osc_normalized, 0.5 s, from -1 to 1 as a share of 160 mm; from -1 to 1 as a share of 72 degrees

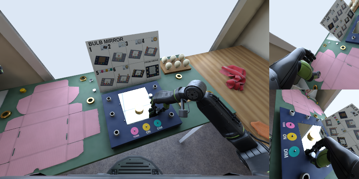R 384 -122 47, -2 2 -100, 42 91 0, 15, tips 14 30 124, 23 60 125, 6 60 125, -10 43 56, -22 42 51. L 361 483 309, 1 -1 -100, -98 19 -1, 45, tips 15 -17 124, 21 -77 125, 4 -77 125, -12 -78 122, -27 -80 109. Base. Head 0 52. Camera 96 2 578, 62 0 -78, 0 -100 0

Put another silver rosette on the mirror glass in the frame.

[0.002, 0.004, 0.064, -0.015, -0.014, 0.000, 0.35, 0.005, -0.106, 0.015, 0.008, 0.098, 0.009, 0.000, 0.093, 0.009, 0.002, -0.003, 0.013, -0.004, -0.008, 0.021, 0.000, 0.000, 0.000, 0.000, 0.000, 0.000, 0.05, 0.000, 0.000, 0.000, 0.000, 0.000, 0.000, 0.000, 0.000, 0.000, 0.000, 0.000, 0.000, 0.000, 0.000, 0.000, 0.000, 0.000, 0.000, 0.000, 0.000]
